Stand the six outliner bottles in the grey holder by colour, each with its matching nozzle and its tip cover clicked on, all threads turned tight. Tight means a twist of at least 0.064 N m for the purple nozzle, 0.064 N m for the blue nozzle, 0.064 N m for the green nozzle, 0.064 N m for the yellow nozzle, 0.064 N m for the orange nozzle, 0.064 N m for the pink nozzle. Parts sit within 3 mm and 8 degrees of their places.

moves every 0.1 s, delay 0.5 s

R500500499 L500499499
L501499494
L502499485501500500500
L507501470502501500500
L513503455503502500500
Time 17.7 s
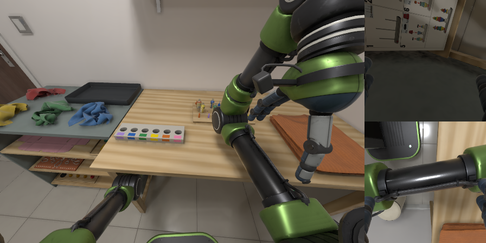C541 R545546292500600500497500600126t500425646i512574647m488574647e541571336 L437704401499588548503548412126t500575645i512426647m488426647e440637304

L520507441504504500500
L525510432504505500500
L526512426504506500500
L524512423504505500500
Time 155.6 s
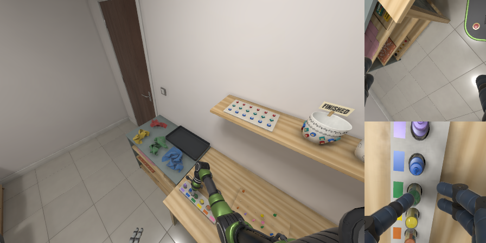C540 R529739339501600507545493589029t500477645i512523647m488523647e550660266 L444708262503588548495548412126t500575645i512426647m488426647e437628167

R593509477490457495500
R594509477491456497500
R594508476492456498500
R594508475495456498500
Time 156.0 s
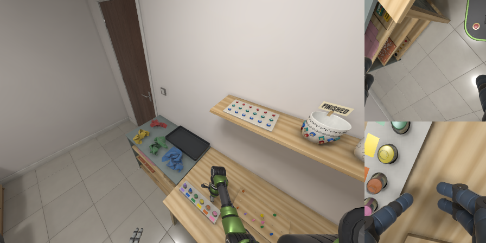C540 R554738332500599517514484598030t500476646i512523647m488523647e553662257 L444708262503588548495548412126t500575645i512426647m488426647e437628168

R594508475497456497500
R593508475498457497500
R593508475499459497500
R593508476499461498500
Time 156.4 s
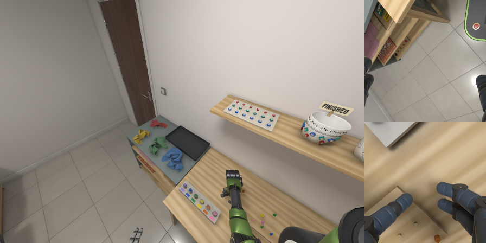C540 R586741324497600508463491592030t500476646i512523647m488523647e557661257 L444708262503588548495548412126t500575645i512426647m488426647e437628167

R593508476500464498500
R590508477500467498500
R584508478500472498500
R569509482500479498500
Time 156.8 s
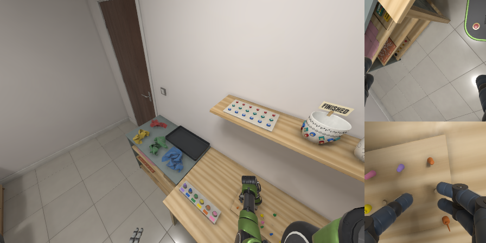C540 R612744318495600504429493570030t500476646i512523647m488523647e561661257 L444708262503588548495548412126t500575645i512426647m488426647e437628167

R552509486500486498500
R531506491500492498500
hold
R505500498
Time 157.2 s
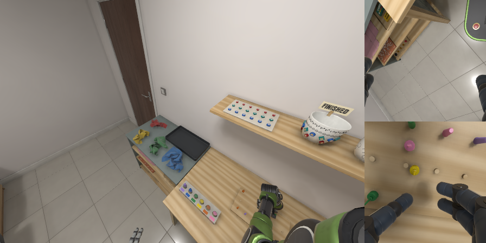C540 R640747311493600502407493537030t500476646i512523647m488523647e570659260 L444708262503588548495548412126t500575645i512426647m488426647e437628167

hold
hold
hold
R499507500t500501500i500499500m500499500
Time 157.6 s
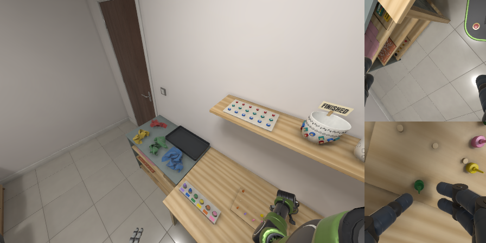C540 R659750306494600500402494518030t500476646i512523647m488523647e581656264 L444708262503588548495548412126t500575645i512426647m488426647e436628168

R499515500t500505499i500496499m500496499
R499521501t500503500i500496500m500496500
R499522501501499500500t500503499i500497499m500497499
R499519500t500508497i500493498m500493498
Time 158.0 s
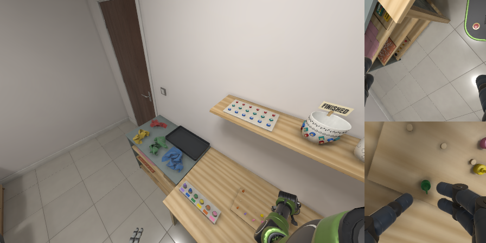C540 R660750305495600500402495517030t500476646i512523647m488523647e582655264 L444708262503588548495548412126t500575645i512426647m488426647e437628168

R499514500t500501500i500499500m500499500
R499511500t500505499i500496499m500496499
R499509500t500498502i500502501m500502501
R499507500t500502500i500498500m500498500
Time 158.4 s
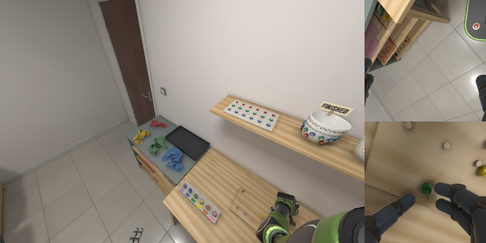C540 R660754306495600500402495517024t500479645i512519647m488520646e584654266 L444708262503588548495548412126t500575645i512426647m488426647e437628168

Rt500496502i500502501m500502501
Rt500495503
Rt500493503
Ri500503501
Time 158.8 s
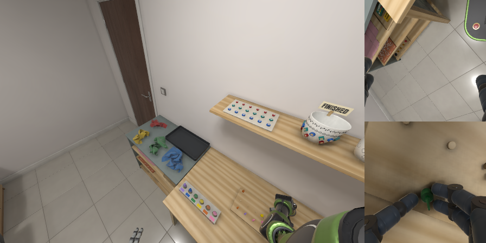C540 R660759306495600501401495516015t500484644i512516646m488516645e588652268 L444708262503588548495548412126t500575645i512426647m488426647e437628167

Rt500492503
Rt500498503i500497501m500497501
Rt500500502i500496500m500496500
Rt500501501i500495500m500495500
Rt500503501i500494500m500494500
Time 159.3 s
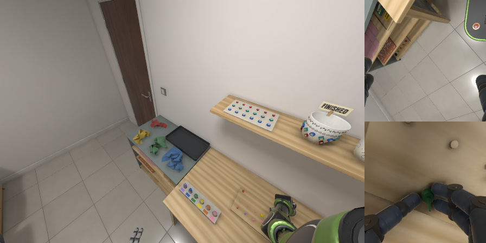C540 R661759306496600501401496516016t500485644i512517646m488518646e590651270 L444709262503588548495548413126t500575645i512426647m488426647e437628168

Ri500495500m500495500
R496506499t500498501i500495500m500495500
Rt500499500i500498499m500498499
Rt500503499i500496498m500497498
Rt500507498i500496498m500496498
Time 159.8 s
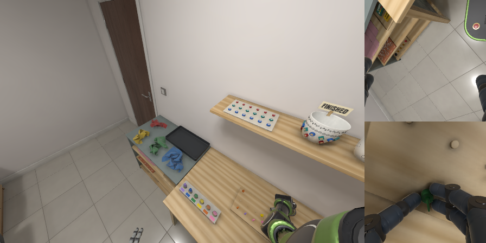C540 R662759306496600501401496516010t500487644i512513647m488513647e590651270 L444708262503588548495548413126t500575645i512426647m488426647e437628168

Rt500506498
R496505499
R496499499
R494490499
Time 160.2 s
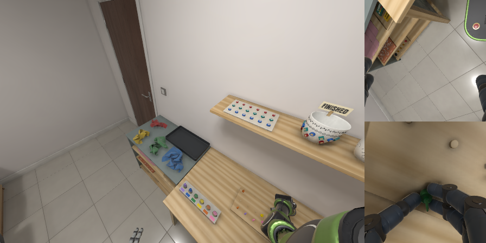C540 R662759306496600501401496516008t500486644i512511647m488511647e590651270 L444708262503588548495548413126t500575645i512426647m488426647e437628168

R486478501500498501500
R475467505500494501500i500495498
R453465508500487501500
R434469512500480501500
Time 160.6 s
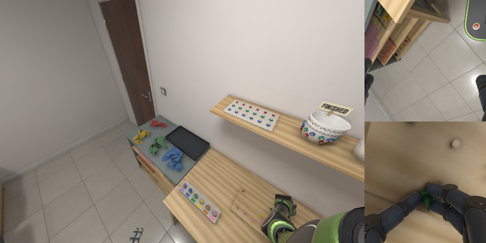C540 R661759306496600501401496516006t500487644i512511646m488510646e590651269 L444708262503588548495548413126t500575645i512426647m488426647e437628168

R419476515500473501500
R412483517500469501500
R409489517500465501500
R408493517500463501500
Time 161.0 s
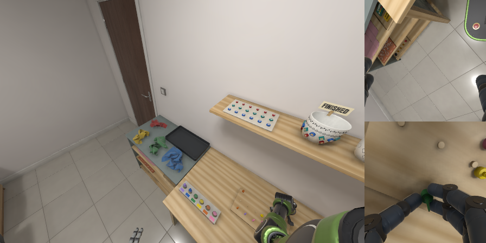C540 R656753306495600501401495513006t500488644i512511646m488510646e582655264 L444708262503588548495548412126t500575645i512426647m488426647e436628167

R408495517500461501500
R408496517500460501500
R408496517501458501500
R408496518501458501500
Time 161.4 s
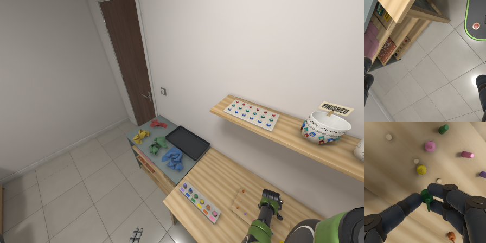C540 R633746312495600499401495485006t500488644i512511646m488510646e563661254 L444708262503588548495548412126t500575645i512426647m488426647e437628168

R408496518501458501500
R408496518500458501500
R408496517500459502500
R408496517500460502500
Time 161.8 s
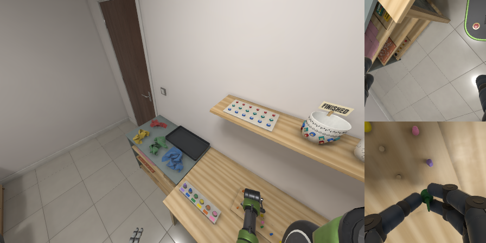C540 R604744318496600496416494446006t500488644i512511646m488510646e551662241 L444708262503588548495548412126t500575645i512426647m488426647e437628168

R408496517500463502500
R408496518500465502500
R411497517500469502500
R417498515500473502500
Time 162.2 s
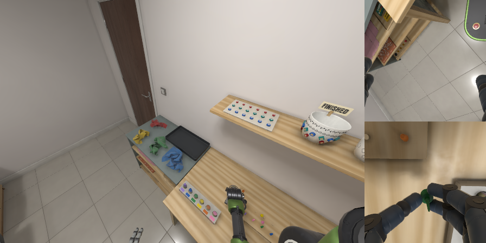C540 R572743324499600494453494412006t500488644i512511646m488510646e551662231 L444708262503588548495548412126t500575645i512426647m488426647e437628168

R432500512500480501500
R448502509500486501500
R468502506
hold
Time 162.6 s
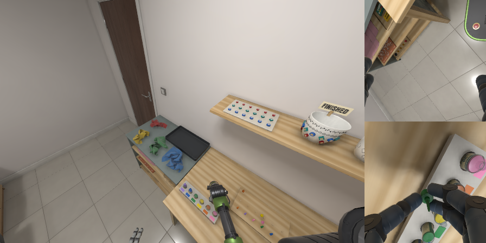C540 R544741330501600494489494401006t500488644i512511646m488510646e554662234 L444708262503588548495548412126t500575645i512426647m488426647e437628168

hold
hold
hold
hold
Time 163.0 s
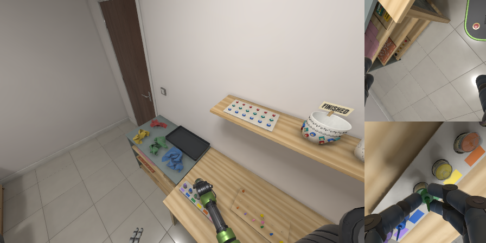C540 R526742333502600494508494401006t500488644i512511646m488510646e554662241 L444708262503588548495548412126t500575645i512426647m488426647e437628167

R499502500500500501500
R499504501
R499506501
R500505501
R500505501
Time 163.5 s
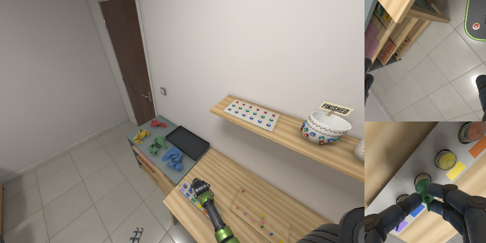C540 R524742334501600494509494401006t500488644i512511646m488510646e553662242 L444708262503588548495548412126t500575645i512426647m488426647e437628168

R500504501
R500503500
hold
hold
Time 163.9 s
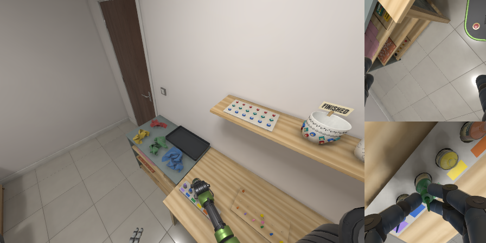C540 R524743334500600494509494401006t500488644i512511646m488510646e553662242 L444708262503588548495548412126t500575645i512426647m488426647e437628168

R501500499
R501498499
R501496500
R500495500
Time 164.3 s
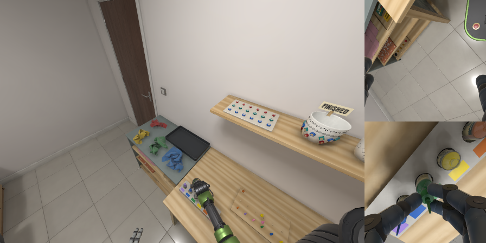C540 R524744335500600494509494401006t500488644i512511646m488510646e553662243 L444708262503588548495548412126t500575645i512426647m488426647e437628168

hold
hold
hold
hold
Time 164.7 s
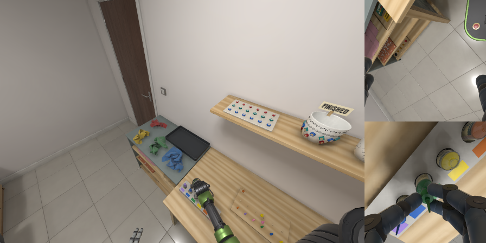C540 R524744334500600494509494401006t500488644i512511646m488510646e553662242 L444708262503588548495548412126t500575645i512426647m488426647e437628168

R501500500500500501500
R501502500
R502503500500500502500
R501504500
R501504500
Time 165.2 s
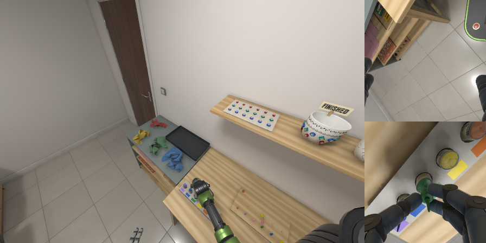C540 R524743334500600494509494401006t500488644i512511646m488510646e553662242 L444708262503588548495548412126t500575645i512426647m488426647e437628168

R500504500
hold
hold
hold
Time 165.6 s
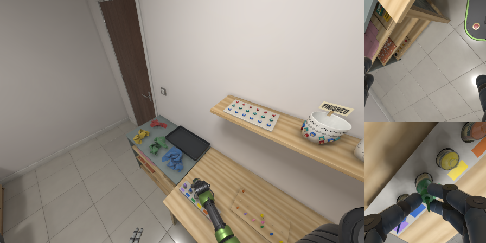C540 R524743334499600494509494401006t500488644i512511646m488510646e553662242 L444708262503588548495548412126t500575645i512426647m488426647e437628168

R501500500
R501498500
R501496499
R500495499
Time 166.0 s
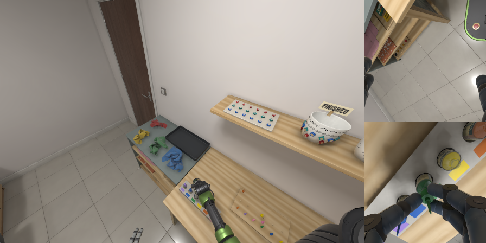C540 R524744335498600494509494401006t500488644i512511646m488510646e553662242 L444708262503588548495548412126t500575645i512426647m488426647e437628168

R500495500
R500497500
hold
hold
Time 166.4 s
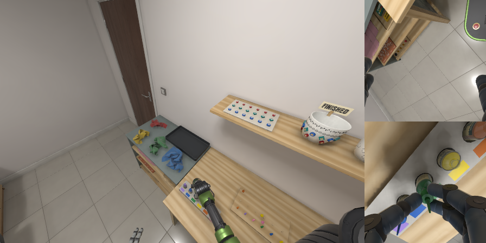C540 R524744334498600494509494401006t500488644i512511646m488510646e553662242 L444708262503588548495548412126t500575645i512426647m488426647e437628168

R501501501
R501502501
R501503501
R501504501
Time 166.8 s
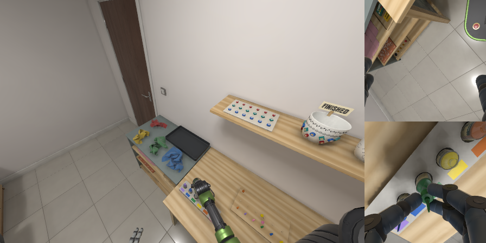C540 R524742334498600494509494401006t500488644i512511646m488510646e553662242 L444708262503588548495548412126t500575645i512426647m488426647e437628168

R501504500
R501504500
hold
hold
hold
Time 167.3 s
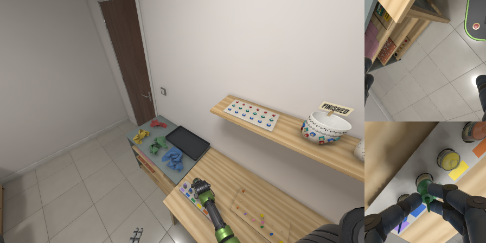C540 R524743335498600494509494401006t500488644i512511646m488510646e553662242 L444708262503588548495548412126t500575645i512426647m488426647e437628168

R500500500
hold
hold
R499501500t500507498i500493498m500495498
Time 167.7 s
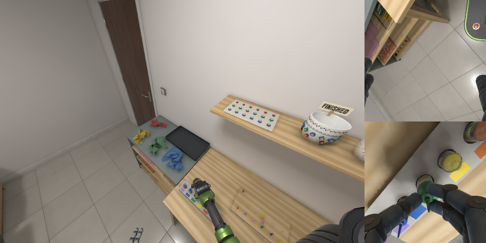C540 R525744335498600494509494401006t500488644i512511646m488510646e553662242 L444708262503588548495548412126t500575645i512426647m488426647e437628168

R499502499500502501500t500508497i500493497
R500503499500515501500m500494498
R501503499500532500500i500492497
R501502499500549500500
R501502499500561500500
R502502499501569499500
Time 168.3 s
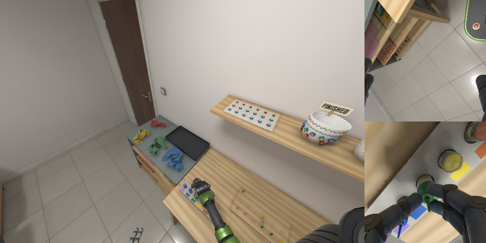C540 R525745335498600494509494401006t500488644i512511646m488510646e553662243 L444708262503588548495548412126t500575645i512426647m488426647e437628168

R502502500501573499500
R502502500501575498500
R502502499500575499500
R501502498500575499500
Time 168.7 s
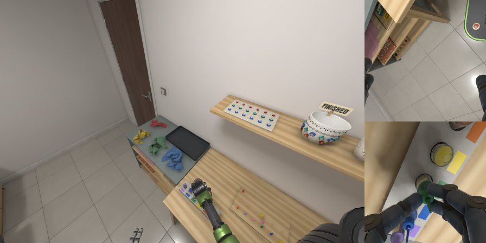C540 R524745334495600494467493406005t500489644i512511646m488510646e552662245 L444708262503588548495548412126t500575645i512426647m488426647e437628168

R501502498499575499500
R501502498499575499500
R501502498498575499500
R500502497498575499500
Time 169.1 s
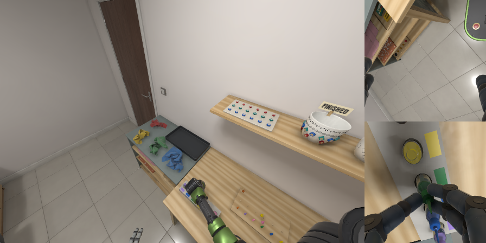C540 R525745334492600500410493457005t500489644i512511646m488510646e549662253 L444708262503588548495548412126t500575645i512426647m488426647e437628168

R500502498498575500500
R499502498498575500500
R499502498498575500500
R499502498498575500500
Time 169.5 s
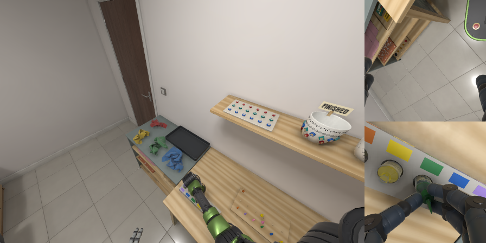C540 R525745334494600506404493527005t500489644i512511646m488509646e545661260 L444708262503588548495548412126t500575645i512426647m488426647e437628168

R499502499499575501500
R499502499499576501500
R499502499499576501500
R499502499499576501500
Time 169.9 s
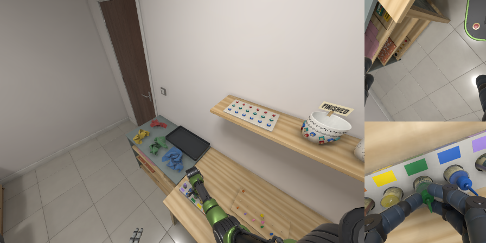C540 R525745334500600508453493588005t500489644i512511646m488509646e544659268 L444708262503588548495548412126t500575645i512426647m488426647e437628168

R499502500499575502500
R499502500500575502500
R500502501500576502500
R500502500500576501500
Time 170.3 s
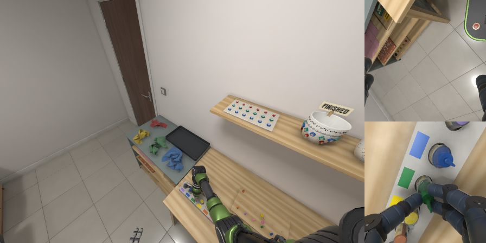C540 R524745334506600506532493594005t500489644i512511646m488509646e546659269 L444708262503588548495548412126t500575645i512426647m488426647e437628168

R500502500500576501500
R500502500501575501500
R500502501501574501500
R501502501502569501500
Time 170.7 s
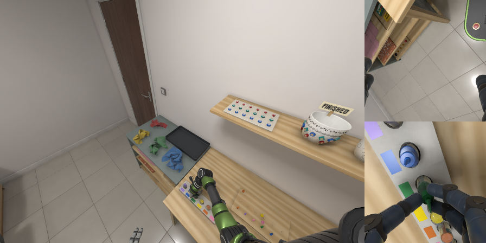C540 R524746334508600500591493542005t500489644i512511646m488509646e549660263 L444708262503588548495548412126t500575645i512426647m488426647e437628168

R500502501502561501500
R500502501502543501500
R499501500
hold
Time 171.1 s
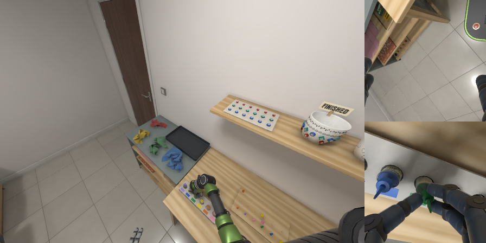C540 R524746334506600494592492462005t500489644i512511646m488509646e551662252 L444708262503588548495548412126t500575645i512426647m488426647e437628168

hold
hold
hold
Rt500506498i500494498m500496498
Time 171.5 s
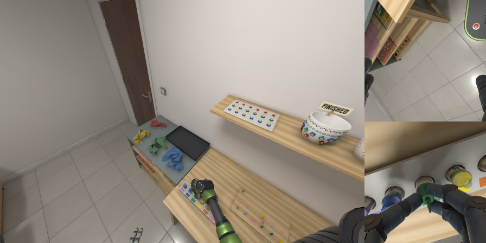C540 R524746335501600493552493415005t500489644i512511646m488509646e553663244 L444708262503588548495548412126t500575645i512426647m488426647e437628168

R500501499t500502499i500498499m500498499
R500500499t500499500i500501500m500501500
R500500499500498500500t500498500i500502500m500502500
R499500499500485498500t500497500i500503500m500503500
R498500498500468496500t500496500i500504500m500504500
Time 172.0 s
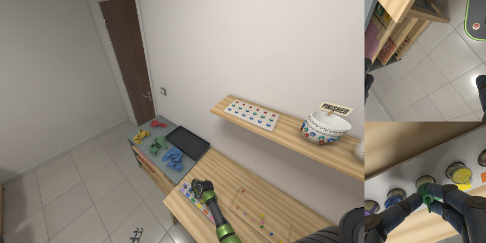C540 R524746335501600493549494413005t500489644i512511646m488509646e553663244 L444708262503588548495548412126t500575645i512426647m488426647e437628168

R498500498500450496500t500497500
R498500497500437498500i500503500m500505500
R499499498500430500500t500499501
R499498499500427501500t500499501
R500499499500425501500t500498501i500501500
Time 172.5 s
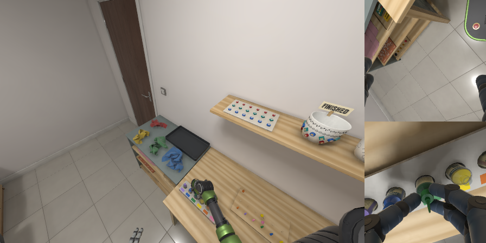C540 R524746334504600494560493420012t500485644i512514646m488513646e553662244 L444708262503588548495548412126t500575645i512426647m488426647e437628168

R500499499500425501500
R501499499499425501500
R502499498499425500500
R502499498499426500500
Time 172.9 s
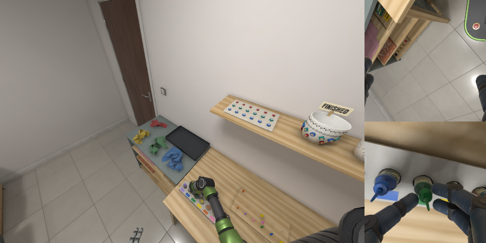C540 R524746333510600498597490478018t500483645i512517646m488517646e552662250 L444708262503588548495548412126t500575645i512426647m488426647e437628168

R503499499499426500500
R503499499498426500500
R503499500498426499500
R502499500499426499500
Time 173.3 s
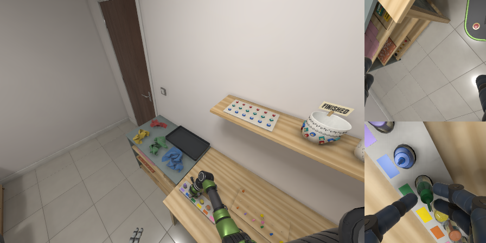C540 R524746333508600506582490556019t500481645i512518646m488518646e550661259 L444708262503588548495548412126t500575645i512426647m488426647e437628167

R502499501499426499500
R502499501499425499500
R502499501499425499500
R501499501500425499500
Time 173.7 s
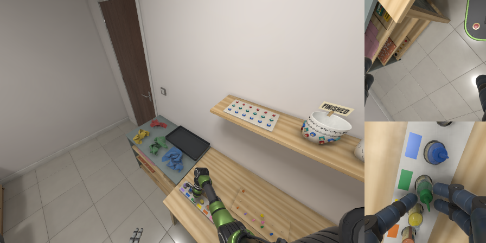C540 R525746333502600510526490596019t500481645i512518646m488518646e548660265 L444708262503588548495548412126t500575645i512426647m488426647e437628167

R501499501500426499500
R500499501500426499500
R500499501500425499500
R500499501500425499500
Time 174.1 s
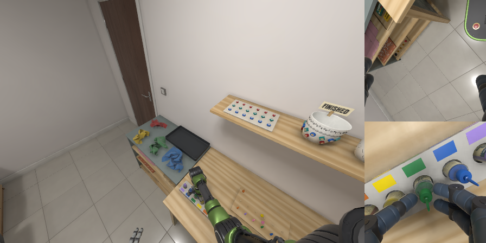C540 R525746334495600508448490585019t500481645i512518646m488518646e545659268 L444708262503588548495548412126t500575645i512426647m488426647e437628167

R499499501501425499500
R499500501501426499500
R498500500501426500500
R498500500501426500500
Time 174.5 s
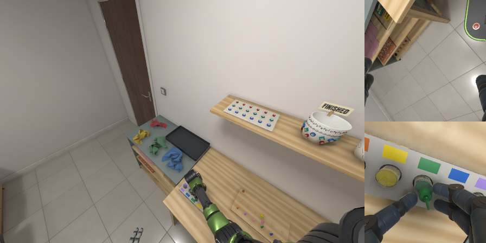C540 R525745335490600502403490520019t500481645i512518646m488518646e545660263 L444708262503588548495548412126t500575645i512426647m488426647e437628167

R498499500501427500500
R498499500502432501500
R499499500502442501500
R500499501502460501500
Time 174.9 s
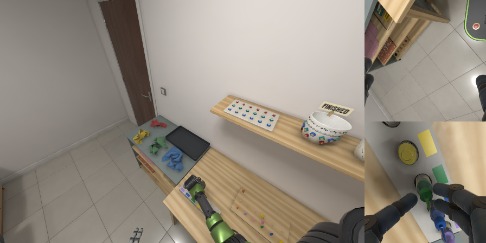C540 R525745335493600493425490435019t500481645i512518646m488518646e549662252 L444708262503588548495548412126t500575645i512426647m488426647e437628168

hold
hold
R500500500
hold
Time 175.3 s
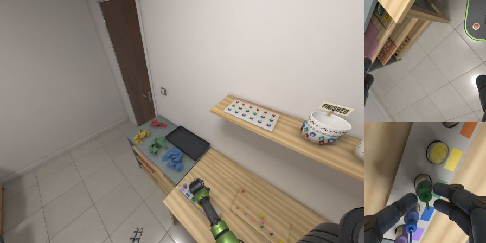C540 R524745335499599490483490402019t500481645i512518646m488518646e551662247 L444708262503588548495548412126t500575645i512426647m488426647e437628168

hold
Rt500503500i500497500m500497500
R500501500t500504500i500496500m500496500
R500502500i500496500
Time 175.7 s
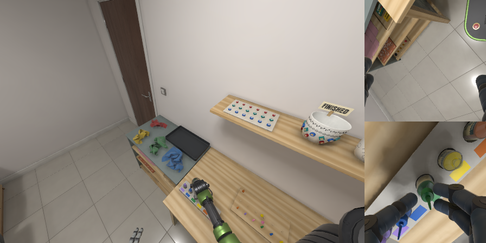C540 R524745335501600491509491401019t500481645i512518646m488518646e552662245 L444708262503588548495548412126t500575645i512426647m488426647e437628168

R500502500t500504500i500496500m500496500
Rt500504500i500496500m500496500
R500501500500502500500t500504500i500499500m500496500
R501501500500515500500t500499500i500501500m500496500
R501501499500531500500m500496500
R502501499500549500500m500496500
